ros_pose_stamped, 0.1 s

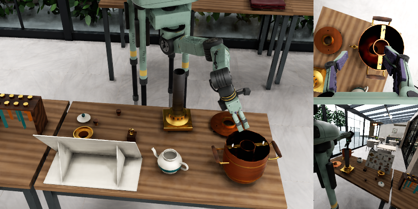R 895 42 284, 7 41 -91, 99 -11 3, 86. Base. Camera 1785 -615 1243, -73 24 -64, 32 95 0
pose: {position: {x: 0.8953, y: 0.0418, z: 0.2836}, orientation: {x: -0.727, y: -0.653, z: -0.166, w: 0.132}}
gripper: {position: 0.0860}
base: {forward: 0.0000, left: 0.0000, turn_left: 0.000}

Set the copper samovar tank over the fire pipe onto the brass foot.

pose: {position: {x: 0.9391, y: 0.0572, z: 0.2715}, orientation: {x: -0.768, y: -0.563, z: -0.252, w: 0.171}}
